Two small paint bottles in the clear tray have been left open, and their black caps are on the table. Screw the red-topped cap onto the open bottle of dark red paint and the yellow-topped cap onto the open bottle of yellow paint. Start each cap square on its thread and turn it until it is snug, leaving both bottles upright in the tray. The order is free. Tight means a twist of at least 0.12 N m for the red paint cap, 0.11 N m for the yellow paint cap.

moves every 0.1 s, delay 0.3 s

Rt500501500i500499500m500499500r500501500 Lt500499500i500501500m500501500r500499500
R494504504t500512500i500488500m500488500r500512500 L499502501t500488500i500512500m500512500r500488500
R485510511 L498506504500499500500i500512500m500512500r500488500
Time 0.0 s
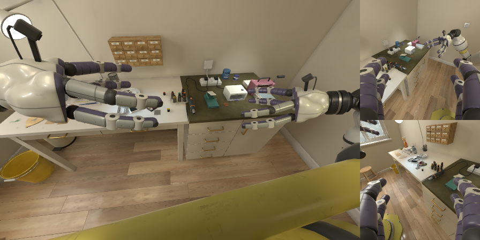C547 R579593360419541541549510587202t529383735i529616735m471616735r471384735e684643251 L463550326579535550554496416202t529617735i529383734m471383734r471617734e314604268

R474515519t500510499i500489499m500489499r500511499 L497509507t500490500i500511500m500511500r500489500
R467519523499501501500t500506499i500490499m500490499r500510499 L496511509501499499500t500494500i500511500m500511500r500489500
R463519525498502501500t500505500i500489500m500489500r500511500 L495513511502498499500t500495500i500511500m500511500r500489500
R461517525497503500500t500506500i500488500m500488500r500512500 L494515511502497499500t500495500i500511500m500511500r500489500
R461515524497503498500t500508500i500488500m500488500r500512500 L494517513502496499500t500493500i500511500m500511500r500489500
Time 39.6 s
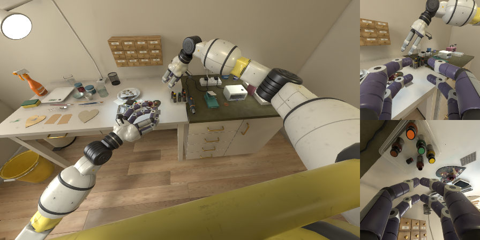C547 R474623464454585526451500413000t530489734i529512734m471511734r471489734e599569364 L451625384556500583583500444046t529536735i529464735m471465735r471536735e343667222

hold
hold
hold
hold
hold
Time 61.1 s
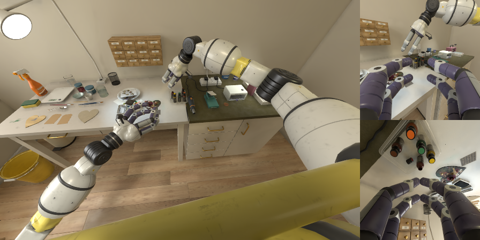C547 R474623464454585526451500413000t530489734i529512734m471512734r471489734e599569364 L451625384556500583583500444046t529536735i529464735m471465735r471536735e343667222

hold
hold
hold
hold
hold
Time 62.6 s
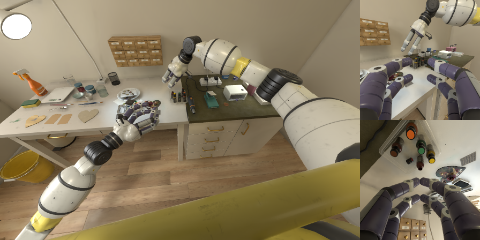C547 R474623464454585526451500413000t530489734i529512734m471512734r471489734e599569364 L451625384556500583583500444046t529536735i529464735m471465735r471536735e343667222

R502505510496526494500t500486501i500514501m500516501r500484501
R502508509497528494500m500511501r500489501
R502509507499527495500t500497500
R503511504500522496500i500501500r500499500
R502511503501517497500m500499500r500501500
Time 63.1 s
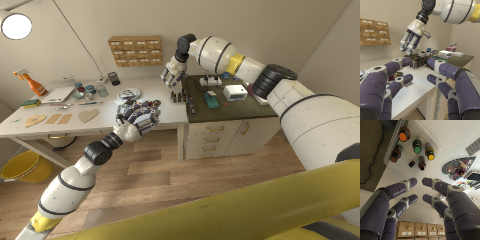C547 R475625469467589532427497432018t530478734i529521734m471523734r471477734e591565365 L451625384556500583583500444046t529536735i529464735m471465735r471536735e343667222

R501506501501509498500
hold
Rr500501500
R500500500
Rm500499500r500501500
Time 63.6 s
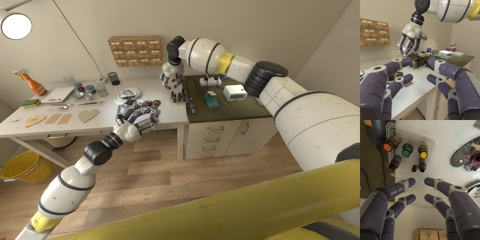C547 R477630472485590540408501462025t530475734i529526735m471527735r471473735e582562365 L451625384556500583583500444046t529536735i529464735m471465735r471536735e344667222

hold
hold
hold
hold
hold
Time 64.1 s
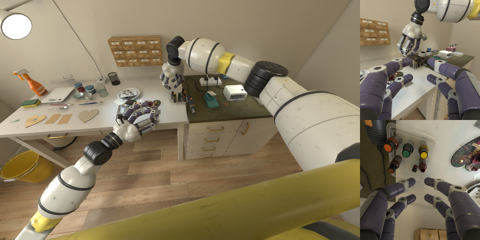C547 R477629472485590540408502462025t530475734i529526735m471526735r471474735e582562365 L451625384556500583583500444046t529536735i529464735m471465735r471536735e343667222

hold
hold
hold
hold
hold
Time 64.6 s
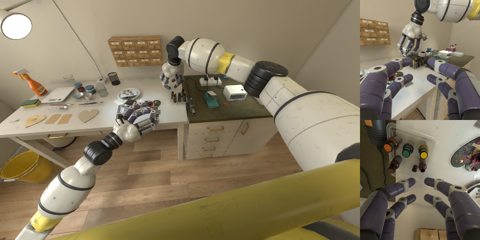C547 R477629472485590540408502462025t530475734i529526735m471525735r471474735e582562365 L451625384556500583583500444046t529536735i529464735m471465735r471536735e343667222

hold
hold
R501503501498509500500
R502507502496518499500
R502509501496523499500
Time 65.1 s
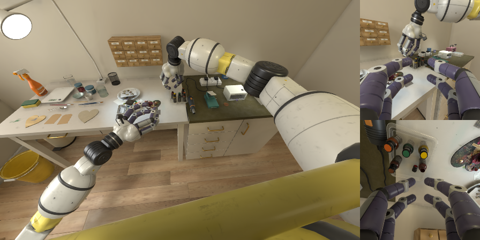C547 R477629472485590540408502462025t530475734i529526735m471525735r471474735e582562365 L451625384556500583583500444046t529536735i529464735m471465735r471536735e343667222

R503509501497526498500
R505509502499528497500
R504511502499527497500
R506518503500519497500
R507524504501511498500
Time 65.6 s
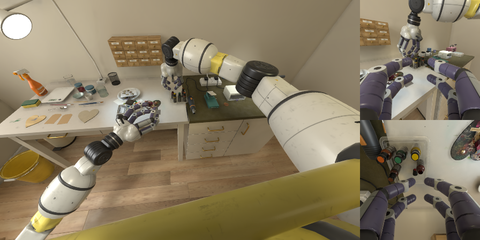C547 R479633473497593537400500492025t530475734i529526735m471525735r471474735e570562364 L451625385556500583583500444046t529536735i529464735m471465735r471536735e343667222

R507526505
R506521505
R504514503
R502510502
R502508502
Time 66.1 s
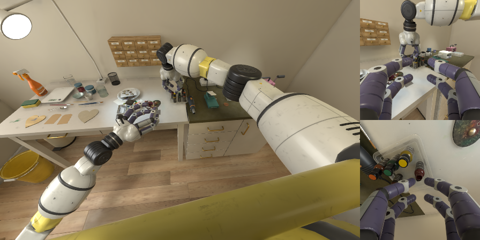C547 R483642474511593535403503522025t530475734i529526735m471525735r471475735e557565362 L451625384556500583583500444046t529536735i529464735m471465735r471536735e344667222

R502506502
R501503501
R500502500
hold
Rt500505500i500495500m500495500r500505500
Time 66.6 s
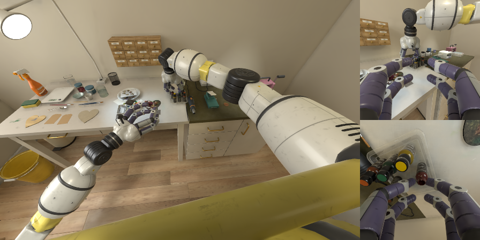C547 R485648476511593535403503522025t530475734i529525735m471525735r471475735e558568362 L451625384556500583583500444046t529536735i529464735m471465735r471536735e343667222

hold
R501502500t500505500i500495500m500495500r500505500
Rt500505500i500495500m500495500r500505500
Rt499500500i500499500m500495500r500505500
Rt500499500m500495500r500505500
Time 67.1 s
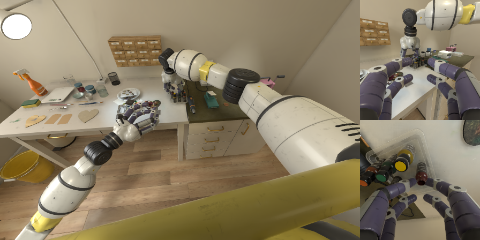C547 R485649476511593536403503522018t530479734i529522735m471522735r471478735e558568362 L451625385556500583583500444046t529536735i529464735m471465735r471536735e343667222

Rm500494500r500505500
Rm500494500r500505500
Rm500494500r500505500
Rt500504499i500496499m500497499r500503499
Rt500509497i500489496m500490495r500510495
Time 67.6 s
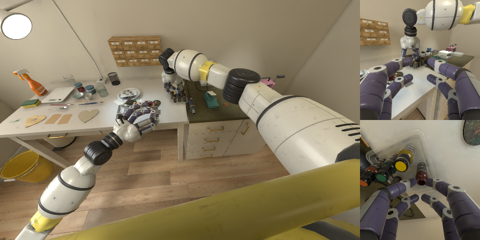C547 R485649476511593535403503522016t529479735i529521735m471515735r471485735e558568362 L451625385556500583583500444046t529536735i529464735m471465735r471536735e343667222

Rt500513494i500481492m500483491r500517491
Rt500514494i500479492m500482491r500518491
Rm500482491r500518491
Rr500518492
hold
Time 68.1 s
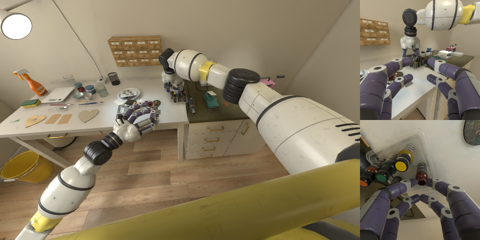C547 R485649476511593535403503522012t530481734i529519734m471510734r471489734e558568362 L451625384556500583583500444046t529536735i529464735m471465735r471536735e343667222

hold
R500500500
R499498500
R499496499t500511496i500483493m500485493r500515493
R499495499t500507497i500489496m500491496r500509496
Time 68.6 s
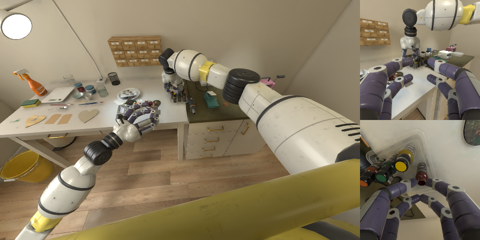C547 R485649476511593536403503522011t530482734i529519734m471509734r471490733e558568362 L451625384556500583583500444046t529536735i529464735m471465735r471536735e343667222

R499494499t500506498i500491497m500493497r500507497
R498493499
R497487499i500491497
R495480500
R491471498
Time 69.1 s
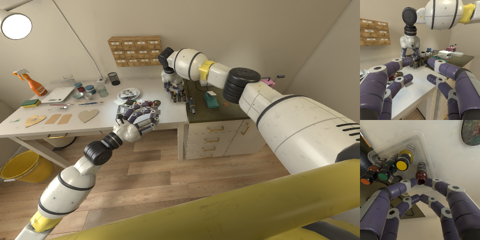C547 R484647476511593536403503522012t530481734i529519734m471510734r471489734e558567362 L451625384556500583583500444046t529536735i529464735m471465735r471536735e343667222

R487465494
R485463486500499499500i500490496m500492496r500509496
R485470477499496499500t500509497i500488496m500489496r500511496
R486481470498489500500t500510496i500486495m500487495r500513495
R488490463498483500500t500511496i500484494m500485494r500514494
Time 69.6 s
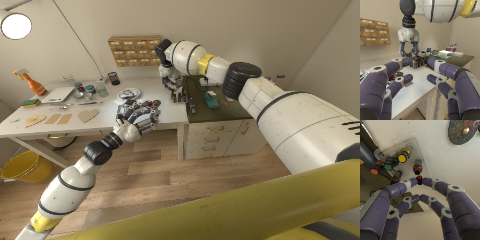C547 R481634474511593536402503522013t530481735i529519734m471510734r471489734e555561361 L451625384556500583583500444046t529536735i529464735m471465735r471536735e343667222

R493498459498480500500t500512495i500482493m500484493r500516493
R495504457497479501500t500514494i500480491m500482491r500518491
R499510458496479501500
R502515459496480500500r500518492
R504519461497481500500i500481492
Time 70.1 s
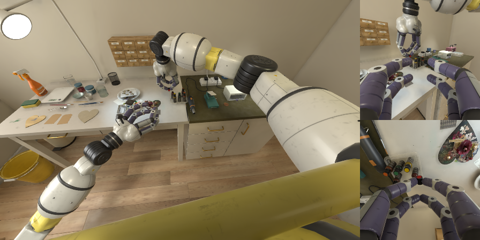C547 R473624457504592538400504500012t530481735i529519734m471510734r471489734e570557364 L451625384556500583583500444046t529536735i529464735m471465735r471536735e343666223

R505523464498482501500
R507530469498485501500e533516498
R507532477498489501500
R504529486
R503524493
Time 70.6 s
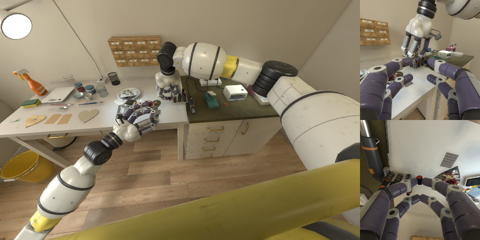C547 R473632436490592537407504464011t530481734i529518734m471509734r471490733e593563365 L451625384556500583583500444046t529536735i529464735m471465735r471536735e343666223

R502514498498500500500
R501506499t499509496i501487495m500488495r500512495
Rt499508497i501489496m500490496r500510496
Rt500506498i501492497m500493497r500507497
R500501500i501492497
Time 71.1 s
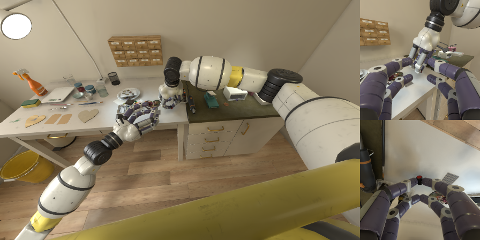C547 R475645429486593535411503455011t530481734i529518734m471509734r471490733e600569364 L451625384556500583583500444046t529536735i529464735m471465735r471536735e343667222

R500504500
R500508500
R500509500
R500507500
R500504500
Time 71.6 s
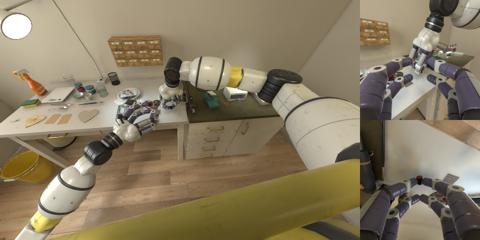C547 R475646429486593534411503455012t530481735i529519734m471510734r471489734e600570364 L451625385556500583583500444046t529536735i529464735m471465735r471536735e343667223

R500502500t500505498i500494498m500494498r500506498
Rt500502499i500498499m500498499r500502499
Rt500499500i500501500m500501500r500499500
Rt500497500i500503500m500503500r500497500
Rt500495500i500505500m500505500r500495500
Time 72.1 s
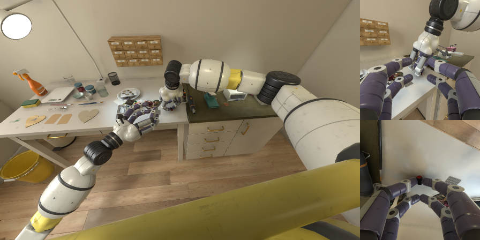C547 R475649429486593534411503455013t530481735i529519734m471510734r471489734e600572364 L451625384556500583583500444046t529536735i529464735m471465735r471536735e343667222

Rt500488500i500513500m500517500r500484500
Rt500493499i500508500
Ri500504500
Rt500501500i500499500
Rm500502500
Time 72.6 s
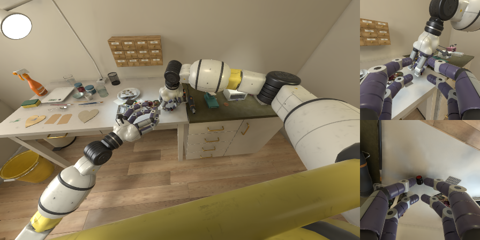C547 R475649429486593534411503455027t530473735i529526734m471518734r471482734e600572364 L451625384556500583583500444046t529536735i529464735m471465735r471536735e343667222

hold
R502497497497498498500
R504494494494497496500
R505494492490496494500
R506498491486495493500
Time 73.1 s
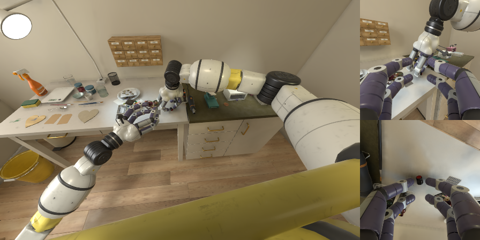C547 R475649429486593534411503455033t530470735i529529734m471529734r471471734e600572364 L451625384556500583583500444046t529536735i529464735m471465735r471536735e343667222

R507501490483495492500
R508502487484496492500
R509502485487498494500
R510502485491499495500
R507502491495500497500
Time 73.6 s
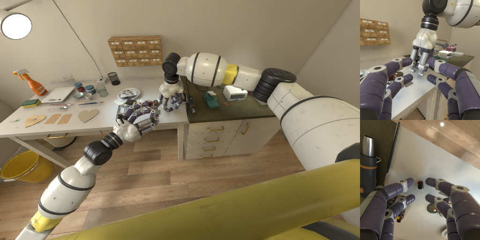C547 R479648423493599514415502447033t530470735i529529734m471529734r471471734e592569365 L451625384556500583583500444046t529536735i529464735m471465735r471536735e344667222

hold
hold
R500500500
R500501500
R500504500
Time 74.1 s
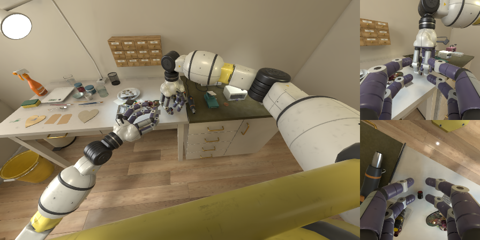C547 R483648417500600500416500445033t530470735i529529734m471529734r471471734e588569365 L451625385556500583583500444046t529536735i529464735m471465735r471536735e344667222

R500508500
R501508500
R501506500t500505500i500496500m500496500r500504500
R500503500
R500502500t500505500i500495500m500496500r500504500
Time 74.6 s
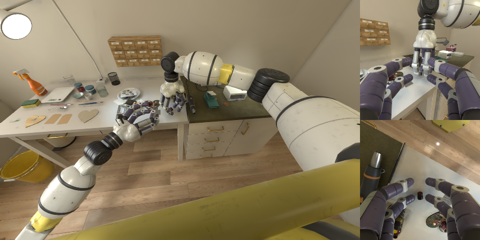C547 R483650417500600500416500445033t530470735i529529734m471529734r471471734e588570365 L451625384556500583583500444046t529536735i529464735m471465735r471536735e343667222

Rt500505500i500496500m500496500r500504500
Rt500505500i500496500m500496500r500504500
Rt500505500i500495500m500496500r500504500
Rt500505500i500496500m500496500r500504500
Rt500505500i500495500m500496500r500504500
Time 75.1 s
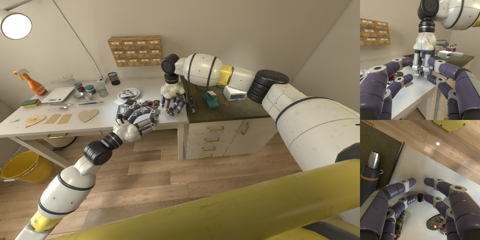C547 R483652417500600500416500445021t530477735i529524734m471525734r471476734e588571365 L451625384556500583583500444046t529536735i529464735m471465735r471536735e343667222

Rt500505500i500495500m500500501r500499500
Rt500505500i500495500m500501500r500499500
Rt500505500i500495500
Rt500504500i500495500
Ri500495500
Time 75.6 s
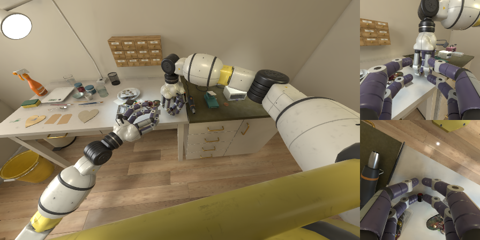C547 R483652417500600500416500445006t530485735i529517734m471521735r471480735e588571365 L451625384556500583583500444046t529536735i529464735m471465735r471536735e343667222

R500499501t500503499i500497499m500495499r500504499 L499500499
R498492501500497499500t500504498i500496498m500494498r500505499 L494500493
R496483502500492499500 L488500486
R493480502500481500500i500496498 L484500481
R492483501501471500500 L484499479
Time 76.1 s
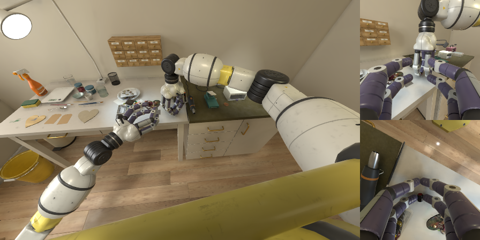C547 R483652417500600500416500445000t530490735i529512735m471521735r471479734e588570365 L451625384556500583583500444046t529536735i529464735m471465735r471536735e343667222

R491487499504466499500 L484501480
R491487497509465497500 L484500480
R492489495513464495500 L486500483
R493491495514465494500 L490500488
R495493495515465492500t500502499 L494500494
